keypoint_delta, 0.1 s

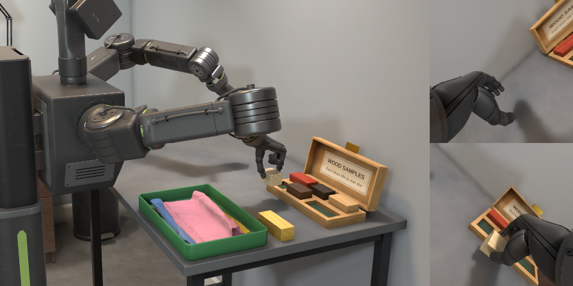R 154 531 1511, 8 100 3, 87 -9 48, 19, tips 12 17 105, 12 60 105, 5 37 53, -8 36 47, -19 35 42. L 65 460 1763, 0 100 0, -90 0 -43, 47, tips 13 -10 104, 18 -69 105, 3 -69 105, -11 -69 102, -24 -71 92. Base. Camera 1412, 0 29 96, 100 -2 0

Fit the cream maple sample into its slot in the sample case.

R522500535513499509488502494t501516496i502484496m500500500r500500500l500500500 L500500500496500498504500502t500500500i500500500m500500499r500500500l500500500 B500500500
